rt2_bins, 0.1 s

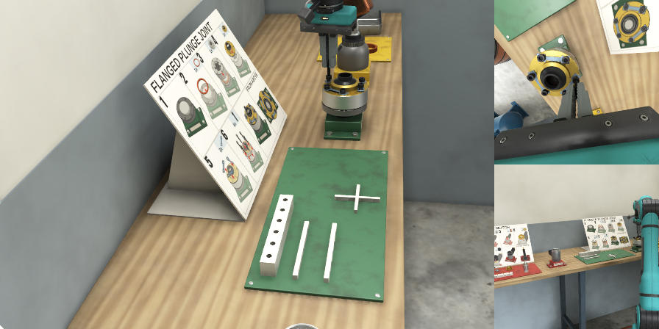R 642 -534 950, -2 -4 -100, 95 -32 0, 5. Camera 655 687 1427, 13 -85 -51, -99 -11 -8

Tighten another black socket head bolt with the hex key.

0 128 128 128 128 128 128 255
